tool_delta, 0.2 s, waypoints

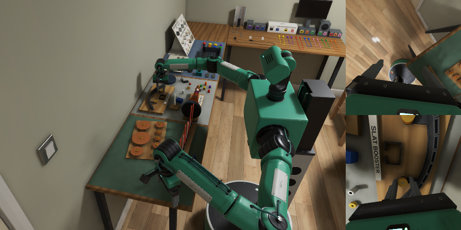R -81 1074 1663, 0 100 0, -100 0 -1, 33. L -14 832 594, 0 100 0, -46 0 89, 110. Base. Camera 1116, 0 62 78, 100 -1 0

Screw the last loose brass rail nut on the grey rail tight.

R500500500500500441500 L500500500 B500500500
